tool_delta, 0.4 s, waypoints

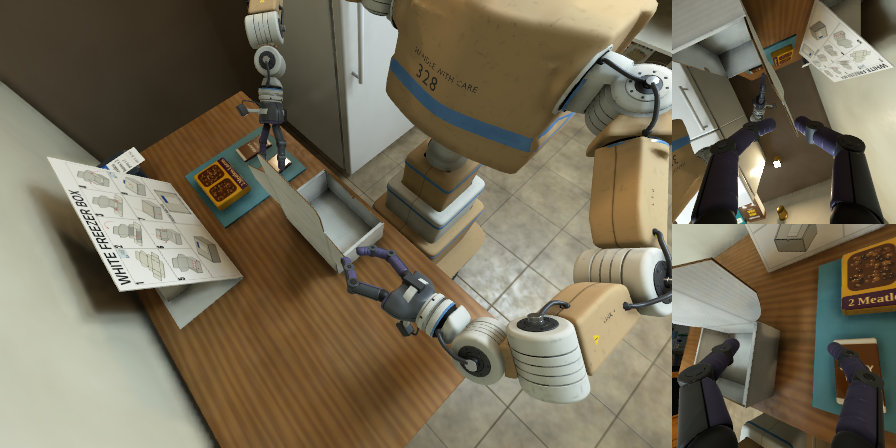R -222 629 514, -10 69 -72, -60 53 60, 105, tips 0 -61 146, 0 60 147. L -6 505 190, -71 24 66, -70 -35 -62, 20, tips 0 20 144, 0 -17 144. Base. Camera 1574, -7 89 45, 100 8 0

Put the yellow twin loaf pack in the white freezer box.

R512530478484503492519t500491500i500510500 L470529505497486488514t500505502i500492502 B500499500
